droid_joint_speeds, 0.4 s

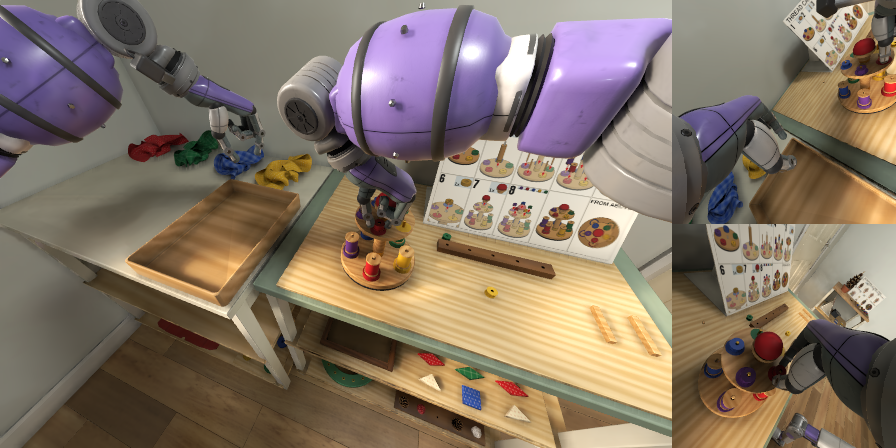R joints 140 -6 -102 78 -86 114 -27, 493 51 166, -1 1 -100, 26 -97 -2, 7, tips 16 30 125, 16 61 125, 6 45 64, -10 42 57. L joints 108 72 -51 96 94 -79 -8, 535 344 231, 0 -1 -100, -86 51 0, 18, tips 15 -24 124, 15 -70 125, 6 -43 74, -10 -40 66. Torso joints 331. Base. Head 20 43. Camera 190 28 436, 69 24 -68, 33 -94 0

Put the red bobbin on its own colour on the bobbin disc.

[-0.03, 0.00, -0.02, 0.01, -0.02, -0.02, 0.02, 1.00, -0.001, -0.005, 0.001, 0.000, 0.004, 0.001, 0.000, 0.000, 0.000, 0.000, 0.000, 0.000, 0.00, 0.00, 0.00, 0.00, 0.00, 0.00, 0.00, 0.82, 0.000, 0.000, 0.000, 0.000, 0.000, 0.000, 0.000, 0.000, 0.000, 0.000, 0.000, 0.000, 0.000, 0.000, 0.000, 0.000, 0.00, 0.00]
